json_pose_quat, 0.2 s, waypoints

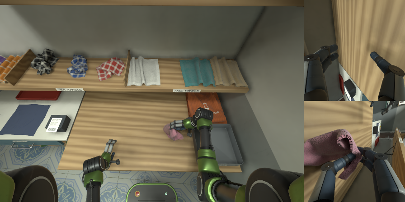R 491 -134 170, 6 84 -54, 5 54 84, 0, tips 0 -5 141, 12 10 146, -12 9 146. L 370 241 137, 80 -12 -58, -58 9 -81, 78, tips 0 49 145, 12 -47 146, -12 -47 146. Base. Head 0 54. Camera 105 0 1013, 58 0 -81, 0 -100 0
{"right": {"position": [0.491, -0.134, 0.170], "rotation": [0.016, 0.035, 0.877, 0.479], "gripper": 0.000, "thumb": [0.000, -0.005, 0.141], "index": [0.012, 0.010, 0.146], "middle": [-0.012, 0.009, 0.146]}, "left": {"position": [0.370, 0.241, 0.137], "rotation": [0.297, -0.579, 0.676, -0.346], "gripper": 0.078, "thumb": [0.000, 0.049, 0.145], "index": [0.012, -0.047, 0.146], "middle": [-0.012, -0.047, 0.146]}, "base": [0.000, 0.000, 0.000], "head": [-0.001, 0.951]}

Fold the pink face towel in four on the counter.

{"right": {"position": [0.494, -0.089, 0.138], "rotation": [0.017, 0.035, 0.891, 0.452], "thumb": [0.000, 0.019, 0.126], "index": [0.012, -0.016, 0.132], "middle": [-0.012, -0.018, 0.131]}, "left": {"gripper": 0.079, "middle": [-0.012, -0.048, 0.146]}, "head": [0.000, 0.951]}
